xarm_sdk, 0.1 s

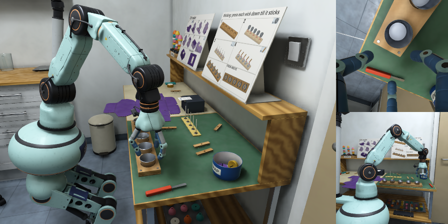R 329 -414 98, 1 -1 -100, 100 1 0, 70, tips 0 -43 146, 37 21 147, -37 21 146. Base. Camera 249 -1064 503, 19 91 -38, 98 -21 -1
arm.set_servo_cartesian([329.4, -413.8, 98.0, 179.7, 0.7, 90.3])
arm.set_gripper_position(419)
arm.move_thumb(0.0, -43.1, 146.0)
arm.move_index(37.4, 21.4, 146.7)
arm.move_middle(-37.1, 21.3, 146.3)
base.move(0.0, 0.0, 0.0)

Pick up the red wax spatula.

arm.set_servo_cartesian([330.9, -435.9, 96.0, 180.1, 0.9, 109.3])
arm.set_gripper_position(423)
arm.move_thumb(0.0, -43.9, 146.1)
arm.move_index(38.0, 21.6, 146.8)
arm.move_middle(-37.3, 21.5, 146.3)
base.move(0.0, 0.2, 0.0)
